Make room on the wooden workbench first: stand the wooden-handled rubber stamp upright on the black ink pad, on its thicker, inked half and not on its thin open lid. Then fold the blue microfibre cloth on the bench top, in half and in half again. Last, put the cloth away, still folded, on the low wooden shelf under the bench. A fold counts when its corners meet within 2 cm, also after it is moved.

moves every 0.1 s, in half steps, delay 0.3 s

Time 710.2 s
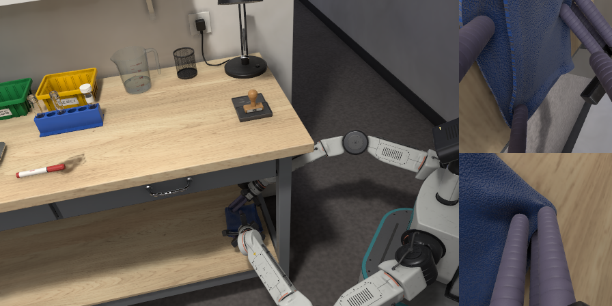C540 R471834551424561476438422498017e610758567 L485830524488555582485417554101e544793388

R501500496502500499505
R499500496
R499498496
hold
R501498498
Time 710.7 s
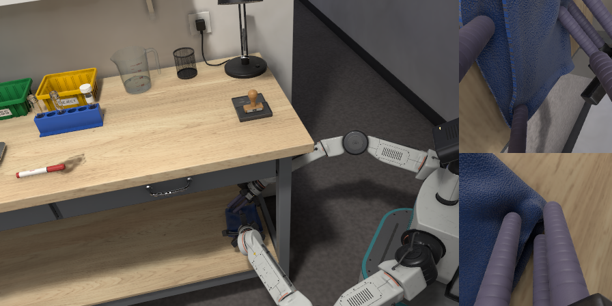C540 R471834550424561477438422498027e610757566 L485830524488556582485417554101e544793388

R502492499
R502484499
R502476499
R500472500
R501466502498502501500
R506468505494502500504
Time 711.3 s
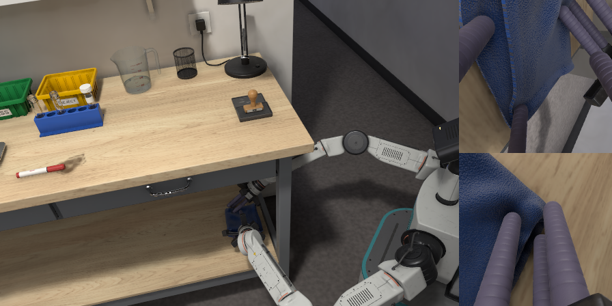C540 R471832550424561477438422498027e610756566 L485830524488556582485417554101e544793388

R511476509486506502500
R515488514478510503509
R518492518471514502500
R518492519470514503504
R518494519468514505500
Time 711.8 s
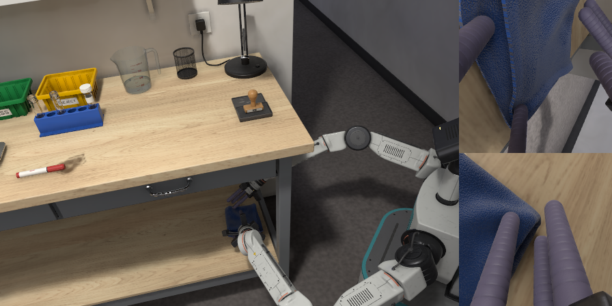C540 R472825551423559476438421504031e612751568 L485830524488555582485417554101e544793388

R519494521468514505504
R520494519468514504500
R518492518468516504504
R518494519470516503500
R518492519470514503504
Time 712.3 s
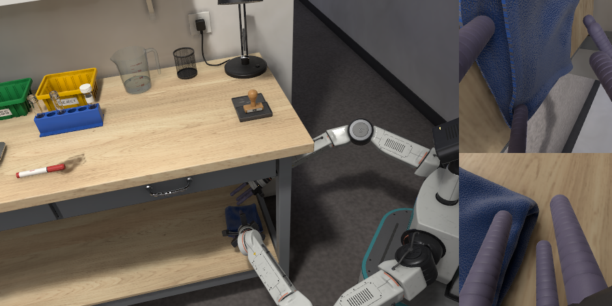C540 R476824556418549471443425534044e620755582 L485830524488556582485417554101e544793388

R518492519468514505500
R519494521468514505504
R519494521468514504500
R518492519468514504505
R518494519468516504500
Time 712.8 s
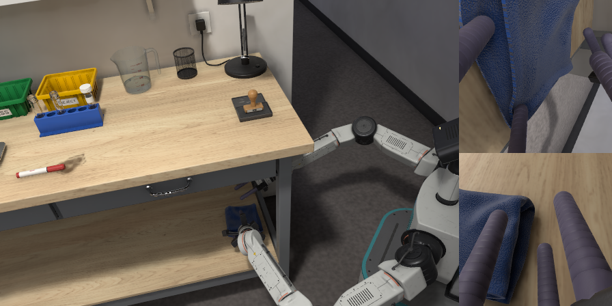C540 R481822561412538471453438563052e629764594 L485830524488556582485417554101e544793388

R519494521468516505504
R519494521470514505500
R520494523470514503504
R519492521470514505500
R516496518474512504500
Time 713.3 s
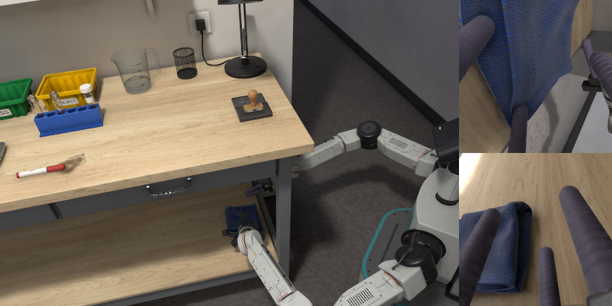C540 R486821567407526474465459585065e639779603 L485830524488556582485417554101e544793388

R512496513482508503500
R507494508490506503500
R504500505
R502498499498500501500
hold
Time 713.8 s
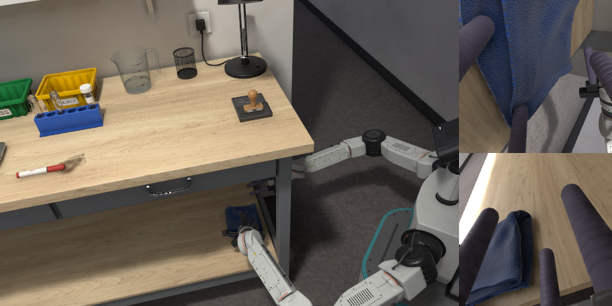C540 R491820572404518480477481595069e647793606 L485830524488556582485417554101e544793388

hold
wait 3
R499498498
hold
hold
hold
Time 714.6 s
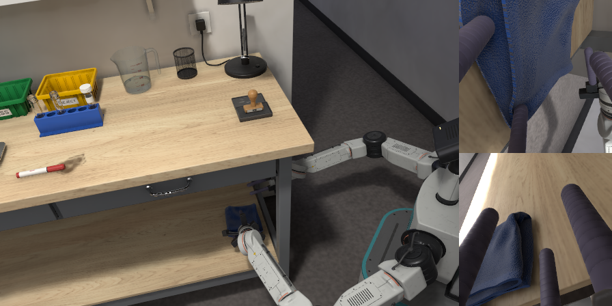C540 R491820573403517481478483596069e648795606 L485830524488556582485417554101e544793388

R503498495504498501500 L500496500
R507498488511496501504 L500490500
R510496478517494501500 L502482499
R512496471525492501504 L502476499
R514496464532490501500 L499474498
R516498462534488500503 L499474496496502501496
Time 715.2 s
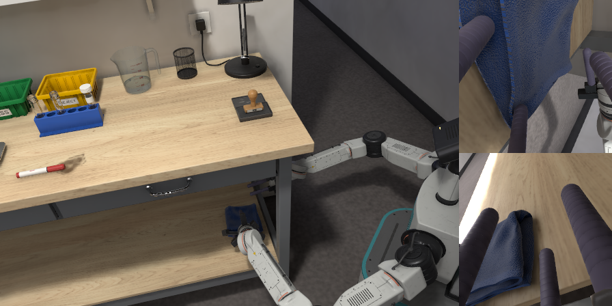C540 R492820571404518480476479595072e648794606 L485829524488556582485417554101e544793388

R516498462534486500500 L500478492490508501500
R516496464534486500503 L498486488484514501490e491496519
R516498462534488500500 L496490480478518503500
R516498462534488500500 L495490476476520503495
R516498464534486500500 L494488475474520504500
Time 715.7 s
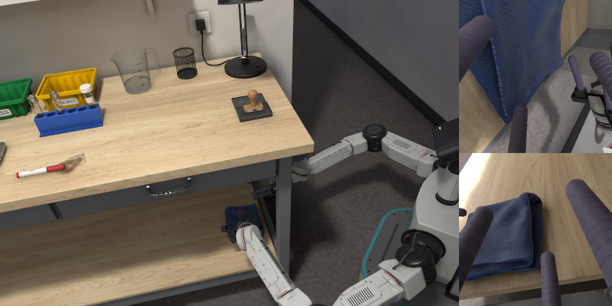C540 R495819562406523476468453582079e647785607 L485824523490559580487419557098e543790388

R516496464536486502505e484436488 L494490475472520504495
R516498464536488502500e481438485 L495488476474520504500
R514498464534488500503 L496490478478518503500
R514494464534488500500 L498490486486512502500
R517502466535488500503 L500498492490506501500
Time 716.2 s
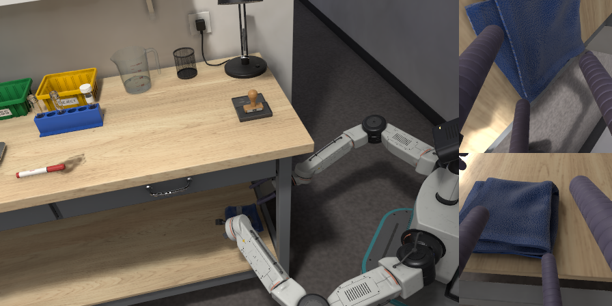C540 R499819551408530474460429558087e644770606 L483821517501575566501434575081e539786396

R516498464535486500500
R516496464534488500503
R516496462534488500500
R514498464534488500503 L500498500
R514498464532488501500
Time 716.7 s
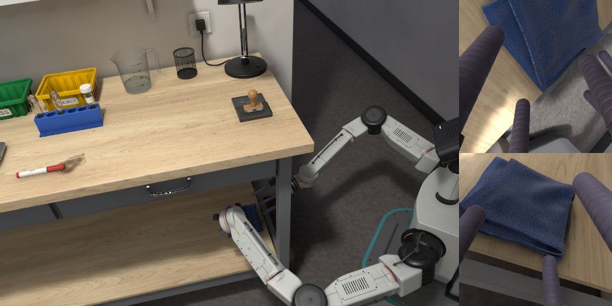C540 R503819542411538474455415526093e639753600 L483820513507583556510444582081e537781401

R513498469529490499500
R512496478521492500500
R507496488513496500500
hold
R501498498
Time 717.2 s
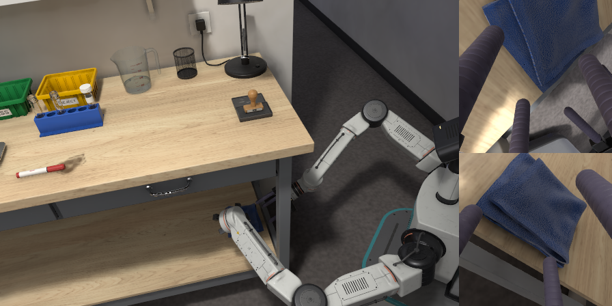C540 R507819532414545477455411494099e633737589 L482820513506583555510444582081e537781401

hold
R502498499
R500498500500500500490
R493504498501502496500
R484510495500504494469
R472514490501506491500
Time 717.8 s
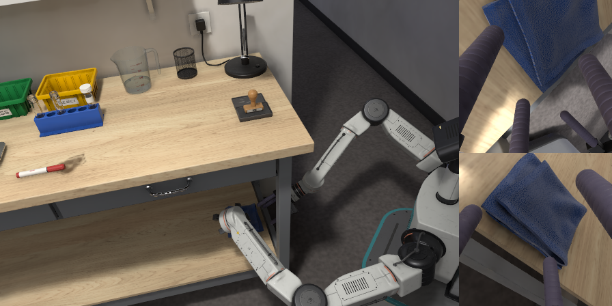C540 R508819530414547479455411488099e632734586 L482820513506583555510444582081e537781401

R465520490502510487478
R463522488504510486500
R463524488502510487482
R466522492503510489500
R475522493503508491500
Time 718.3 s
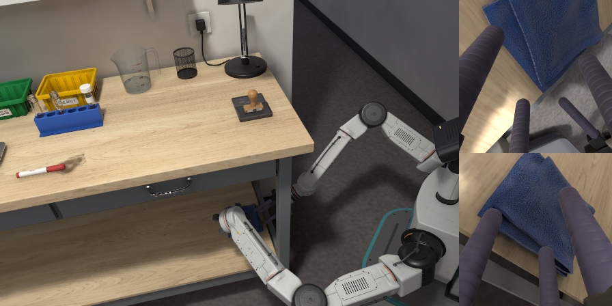C540 R502823528417553483448415490052e625730574 L482820513506583555510444582081e537781401

R486518496
R496516499499502498500
R500514500
R502512499
R502510499
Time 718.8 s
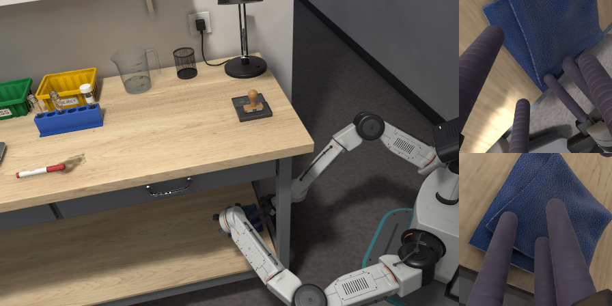C540 R494830526422561490439421492034e617728555 L482820513506583555510444582081e537781401

R502508499
R502506499
R502504499500500500493
R502504501
R501506504500500500487
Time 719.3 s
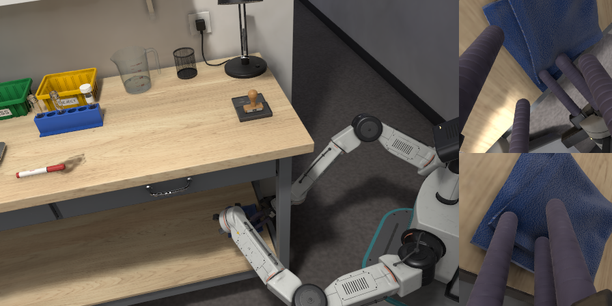C540 R494833526422561490439421492034e616731556 L482820513506583555510444582081e537781401

R502508506
R502504508500500500493
R503506510
R502506508500500500493
R505506509500500500493
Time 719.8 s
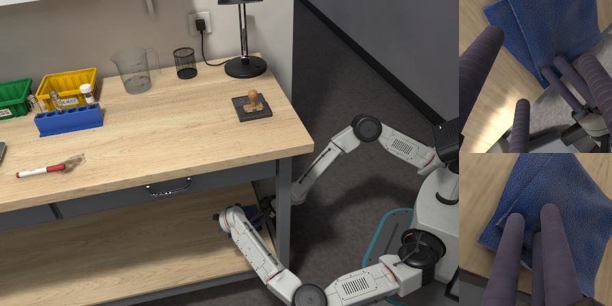C540 R494834527421561490440421493021e616731557 L482820513506583555510444582081e537781401

R504506507501500498495
R504506505501500498495
R503506503500500500495
hold
hold
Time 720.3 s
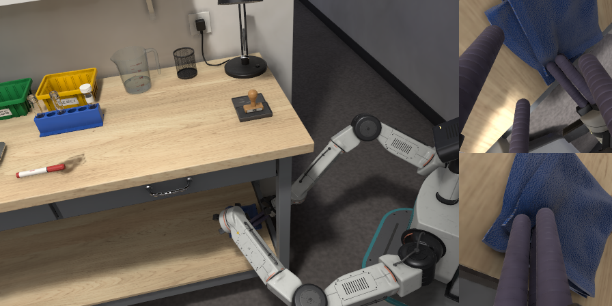C540 R494834528421561490439421492009e616732559 L482820513506583555510444582081e537781401

R503500503
R503496503
R502492501
R502488501
R501486502
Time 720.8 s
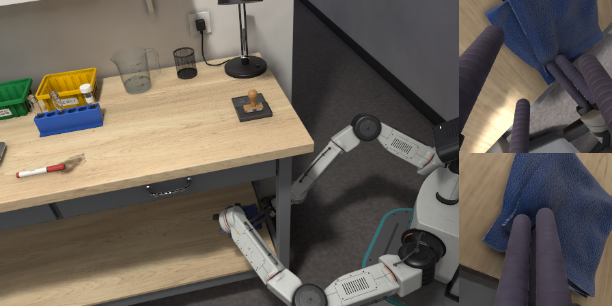C540 R494834528421561490440420493009e616732560 L482820513506583555510444582081e537781401

R500486500
hold
hold
hold
hold
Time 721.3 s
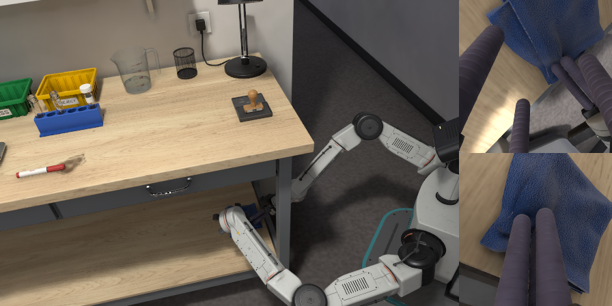C540 R495832529421561490439421492009e617730558 L482820513506583555510444582081e537781401

R505496503
R509496503
R511496503
R511496503
R511496503
R509496503
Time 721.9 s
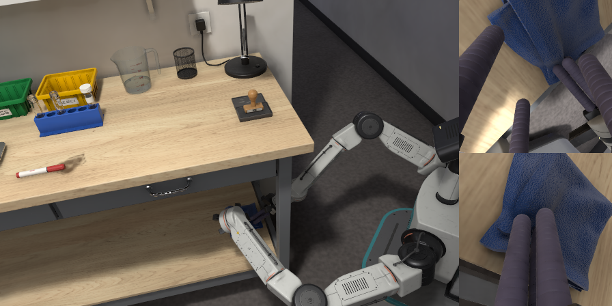C540 R495831529421561490439421492009e617729559 L482820513506583555510444582081e537781401

R505496503
hold
hold
hold
hold
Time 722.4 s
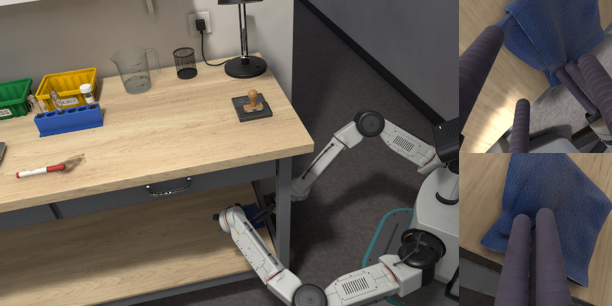C540 R498831530421561490439421492009e619728561 L482820513506583555510444582081e537781401

R501496502
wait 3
R502504501
R502510501
R502512499
R500512500
R500512500
R500512500
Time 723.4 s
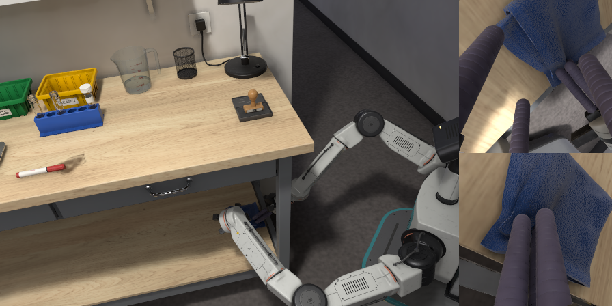C540 R498832530421561490439421492008e619729561 L482820513506583555510444582081e537781401

hold
R502506499499500498510
R501504498499500498506
R500502494500500500512
R500502492
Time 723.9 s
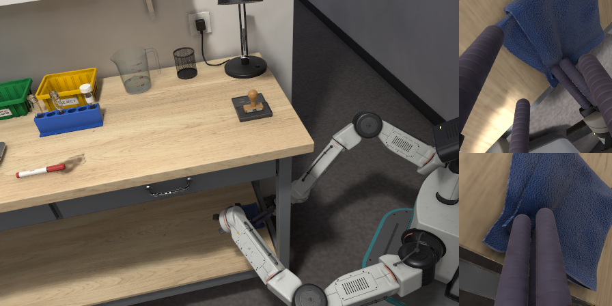C540 R498834530421561490440421492008e618731562 L482820513506583555510444582081e537781401

R500500492499500498518
R501498491
R501498491500500500520
R502502493
R500502494
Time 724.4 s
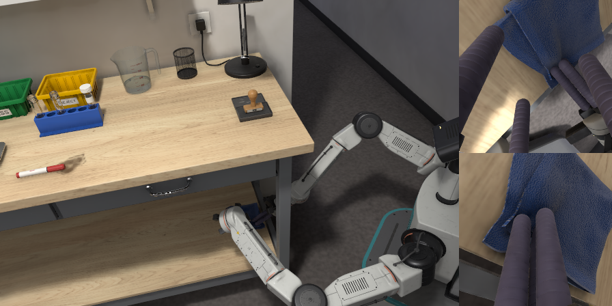C540 R497834529421561490439421492013e617731561 L482820513506583555510444582081e537781401

hold
hold
hold
R501500498
R501494498
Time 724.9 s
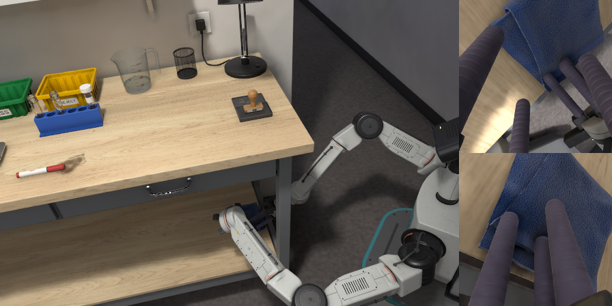C540 R497833527421561490440421492032e617730560 L482820513506583555510444582081e537781401

R501488498
R502484499
R504478501500498500516
R512472505499496504500
R522470510499494509537
R531472513497492511500
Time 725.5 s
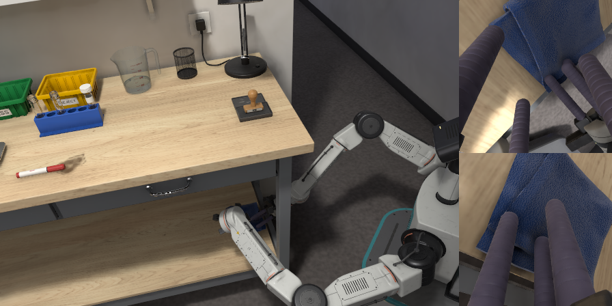C540 R497831527421561490439421492033e618728559 L482820513506583555510444582081e537781401

R534470515498490513522
R534470517496490514500
R534472515496490514514
R527476513497492511500
R519482509499494509500
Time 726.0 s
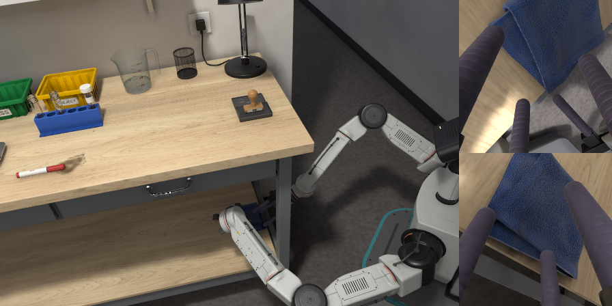C540 R503824530418555485446416490086e626729574 L482820513506583556510444582081e537781401

R510490505
hold
hold
hold
R502502501499500504495
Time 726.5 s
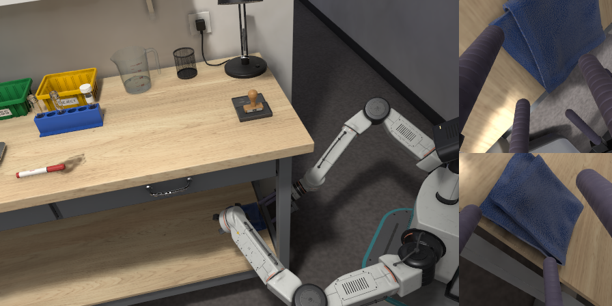C540 R510819533414547479455412488100e635734588 L482820513506583555510444582081e537781401

R506504505499500509482
R509510508495500516500
R509514510492500523484
R513520515494500527500e523610556
R513516515494500529486e527604546
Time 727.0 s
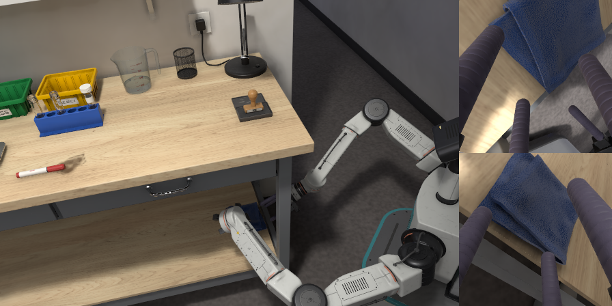C540 R510820533412543478459410489082e635737591 L482820513506583556510444582081e537781401

R512516511492500530500e524608537
R508518506491502532500e518614526
R507518502492502534489e515618514 Le501502502
R506518498492504534500e511616503
R503518497493504533492e506604494
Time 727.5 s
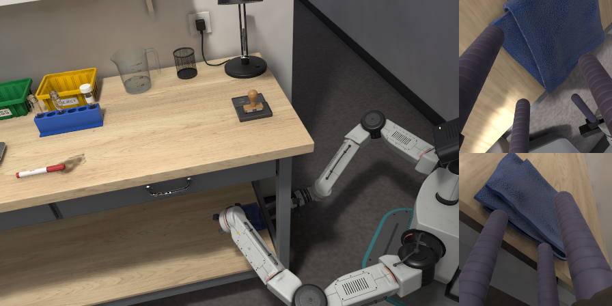C540 R513825537404518477482402495052e641764604 L482820513506583556510444582081e537782401

R503516495492504530500e500590485
R503512495493504525497
R503506497497502518500
R503504497499502511500
hold
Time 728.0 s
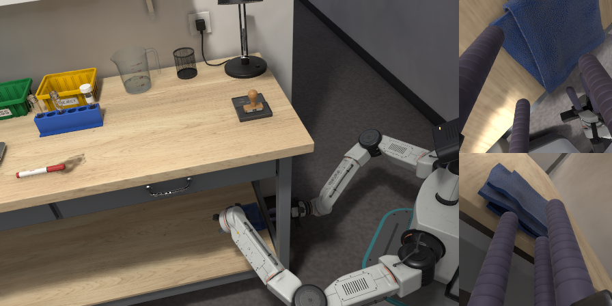C540 R514830536403489480511401502030e644791604 L482820513506583555510444582081e537782401

hold
hold
hold
R501494502501498496503 L502500501502500499495
R499492502501498489513 L504504505506496500483
R497486503503498482500 L505510509515492500500
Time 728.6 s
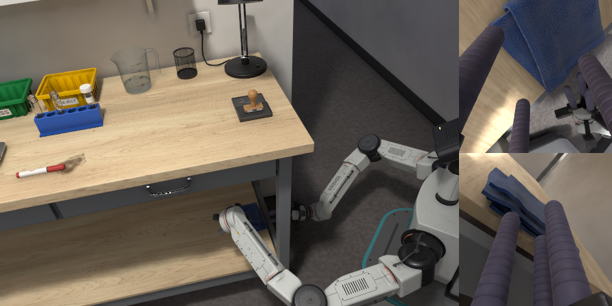C540 R514832536403482481517402503030e643797602 L482820513506583555510444582081e537782401

R499482502507496475512 L506514513521490500467
R500478506507494469500 L507518517525488501500
R499478504507496467500 L508518519527486500460
R489484497507498467500 L507520517529484499462
R478490490507502467492 L507518517527486500482
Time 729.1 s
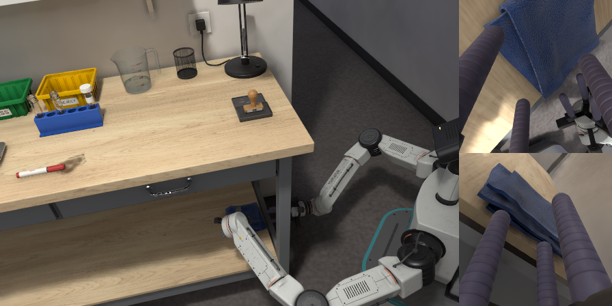C540 R514829536402495479505400500056e644788605 L483823515504577563505436577081e539785396

R468496485507506467500 L506518513521488500500
R461500481505508469485 L505516509517492501500
R458502479506510471500 L501516504511494501500
R461502481506512471500 L501514502
R463500482504510472494 L502512501e502518506
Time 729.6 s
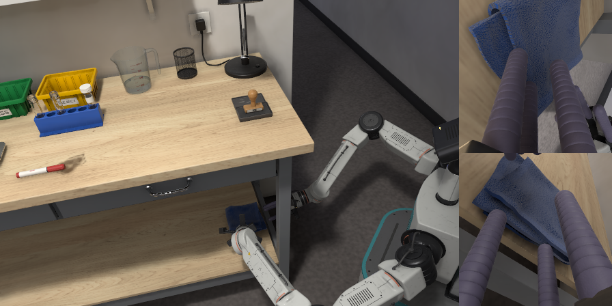C540 R509826535406526479474403495048e637760600 L485829520495560580496420560027e543792388

R468502483504510474500 L502512501e503516503
R474504485504508480500 L502514499e499506504
R484508490502506487500 L500510500
R493514498 L500508500
hold
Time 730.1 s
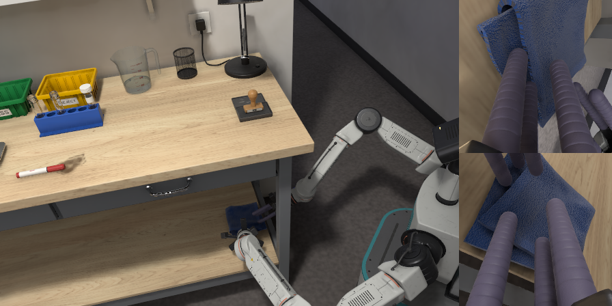C540 R498827529414550489450414494034e622737575 L485833520493556582495417556027e545795387

hold
hold
R502504499
R500508500
R500512500
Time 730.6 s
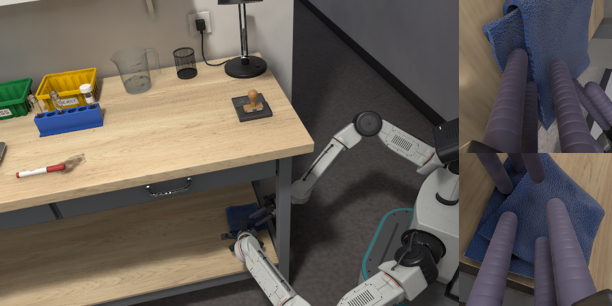C540 R496829528417555491445417494034e619733566 L485835520492556583495417556027e545795387

R502512499
R502512499
R502508499
R502506499
R504504501
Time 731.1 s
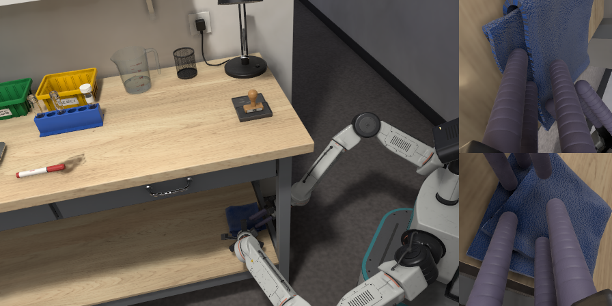C540 R496832528417555491445417494034e618736567 L485835520492556583495417556027e545795387

R509504501
R511504501
R511504501
R511504503
R511502503
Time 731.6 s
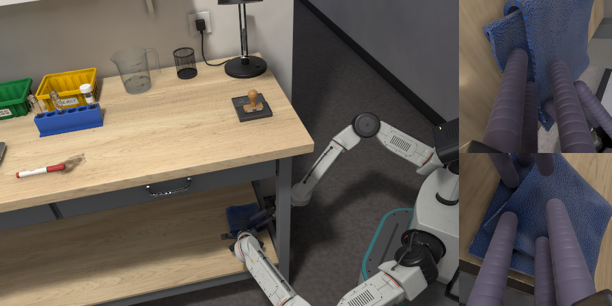C540 R496833528417555492445416494034e618737568 L485835520492556583495417556027e545795387

R511502503
R509504503
R507504504
R507504502
hold
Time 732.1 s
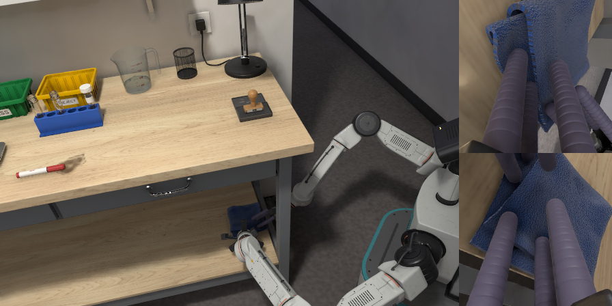C540 R498833528417555491446416494034e619736570 L485835520492556583495417556027e545795387

hold
R504498501
R504492501
R504488501
R502484501
R501484502
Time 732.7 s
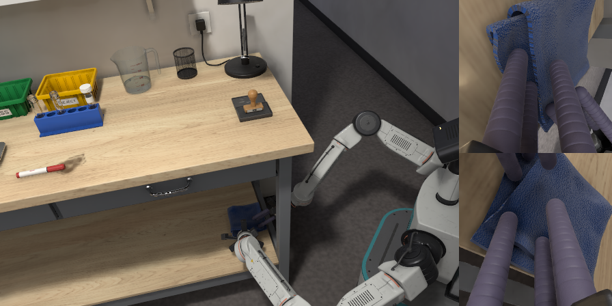C540 R499833529417555491446416494034e620736570 L485835520492556583495417556027e545795387

R500486500
R502490499
hold
hold
hold
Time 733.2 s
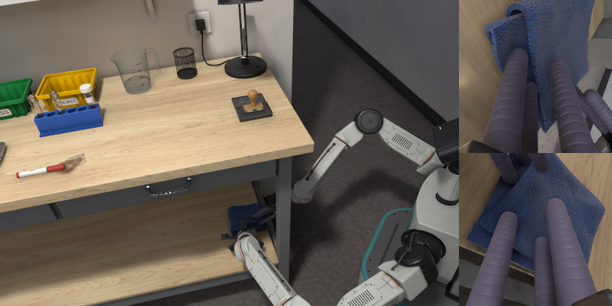C540 R499829529417555491445417494034e621733569 L485835520492556583495417556027e545795387

R507492502501498502510
R516484504499494504532
R527476506498490507500
R533470507499488509530
R537468505499488509500
